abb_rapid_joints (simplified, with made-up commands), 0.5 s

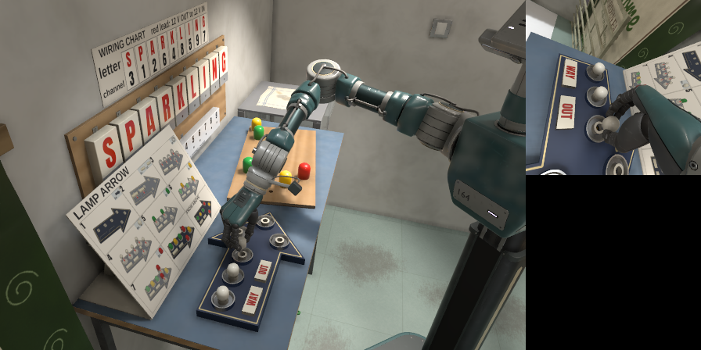R joints 107 64 -123 105 72 -37 31, 564 -251 78, 1 0 -100, 94 35 1, 19, tips 15 29 124, 24 63 125, 7 64 125, -10 43 56, -22 42 51. Torso joints 700. Base. Camera 840 417 758, -37 -75 -55, -90 43 3
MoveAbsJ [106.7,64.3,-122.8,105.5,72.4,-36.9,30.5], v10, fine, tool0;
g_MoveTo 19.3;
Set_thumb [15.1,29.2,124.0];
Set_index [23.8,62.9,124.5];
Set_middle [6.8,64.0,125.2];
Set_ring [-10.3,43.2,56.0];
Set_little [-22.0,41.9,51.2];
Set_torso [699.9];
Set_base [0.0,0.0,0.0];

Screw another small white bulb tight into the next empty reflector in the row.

MoveAbsJ [105.8,64.4,-122.8,106.4,70.1,-36.6,32.6], v20, fine, tool0;
g_MoveTo 4.3;
Set_thumb [16.0,42.2,120.1];
Set_index [22.9,58.2,123.0];
Set_middle [6.4,55.5,121.6];
Set_ring [-10.7,42.8,55.6];
Set_little [-21.6,41.9,51.2];
Set_base [-0.1,0.0,0.0];
